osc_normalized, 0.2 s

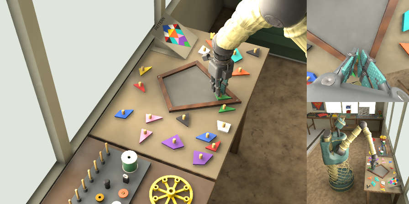R 565 -423 48, 0 0 -100, -73 -69 0, 11. Base. Camera 523 787 1281, 16 -65 -74, -97 -23 -2

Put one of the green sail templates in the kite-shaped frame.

[-0.004, 0.006, -0.022, 0.000, 0.000, 0.000, 0.88, 0.000, 0.000, 0.000]
